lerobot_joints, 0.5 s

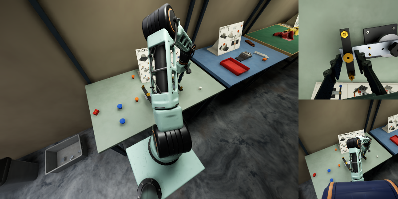R joints 16 48 -43 93 39 54 101, 409 -377 125, 0 0 -100, -11 99 0, 38. Torso joints 453. Base. Head -27 55. Camera -16 102 719, 51 -26 -82, -46 -89 0
{"j1.pos": 15.7, "j2.pos": 48.4, "j3.pos": -42.7, "j4.pos": 93.3, "j5.pos": 38.6, "j6.pos": 54.2, "j7.pos": 101.2, "grip.pos": 28, "t1.pos": 453.4, "forward.pos": 0.0, "left.pos": 0.0, "turn_left.pos": 0.0, "pan.pos": -27.2, "tilt.pos": 55.0}

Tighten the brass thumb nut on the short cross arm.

{"j1.pos": 24.5, "j2.pos": 43.7, "j3.pos": -29.1, "j4.pos": 93.3, "j5.pos": 26.2, "j6.pos": 50.1, "j7.pos": 49.1, "grip.pos": 28, "t1.pos": 453.4, "forward.pos": 0.0, "left.pos": 0.0, "turn_left.pos": 0.0, "pan.pos": -27.1, "tilt.pos": 55.0}
